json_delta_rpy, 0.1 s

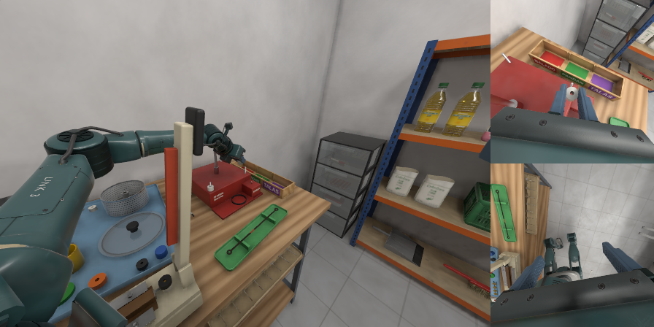R 369 -193 1226, 0 0 -100, 0 -100 0, 110. L 683 329 1004, 73 -10 -67, -14 -99 -1, 21. Base. Head 25 25. Camera 113 39 1286, 82 38 -42, 42 -91 0

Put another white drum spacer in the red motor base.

{"left": {"grip": 0.00}}
